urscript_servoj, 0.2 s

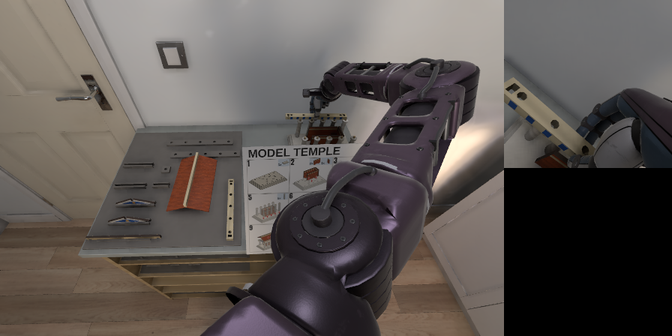R joints 66 104 -93 71 83 -36 35, 262 -709 149, -3 2 -100, 54 -84 -3, 17, tips 13 23 105, 20 52 105, 6 52 106, -8 34 54, -18 33 48. Torso joints 749. Base. Head -56 50. Camera 92 -68 615, 36 -53 -77, -83 -56 0
servoj([1.1474, 1.8176, -1.6289, 1.2412, 1.4497, -0.6251, 0.6136])
rq_move(201)
set_thumb([0.013, 0.023, 0.105])
set_index([0.020, 0.052, 0.105])
set_middle([0.006, 0.052, 0.106])
set_ring([-0.008, 0.034, 0.054])
set_little([-0.018, 0.033, 0.048])
set_torso([0.749])
set_base([0.000, 0.000, 0.0000])
set_head([-0.9809, 0.8767])

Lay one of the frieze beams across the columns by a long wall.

servoj([1.1945, 1.7586, -1.7321, 1.0165, 1.7370, -0.5419, 0.2729])
rq_move(212)
set_thumb([0.013, 0.025, 0.104])
set_index([0.020, 0.051, 0.105])
set_middle([0.005, 0.050, 0.105])
set_little([-0.018, 0.033, 0.049])
set_base([0.000, 0.000, 0.0001])
set_head([-0.9781, 0.8758])
